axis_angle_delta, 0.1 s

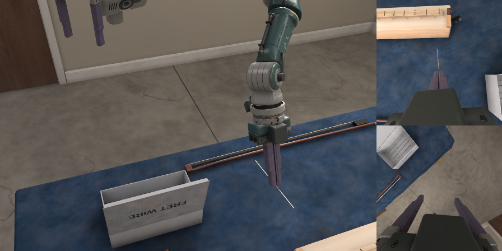R 290 54 304, 0 0 -100, 0 -100 0, 80. L 314 542 85, 26 31 -91, 77 -64 0, 1. Camera 879 604 692, -69 -33 -65, -44 90 1

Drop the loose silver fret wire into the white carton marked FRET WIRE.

right position: 0.0 0.0 0.0
left position: 0.0 0.0 0.8; rotation: 0.27 0.94 0.20 0.1; gripper: 0.0
